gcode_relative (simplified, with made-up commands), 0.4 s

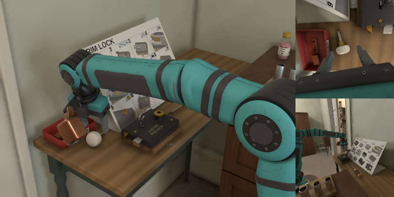R 739 263 77, 16 -18 -97, -76 -66 0, 64. Base. Camera -201 497 725, 79 -35 -50, -40 -92 1

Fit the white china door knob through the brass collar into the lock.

G91 G1 X1.2 Y1.1 Z-1.1 A-0.7 B-0.3 C0.7 S64.4
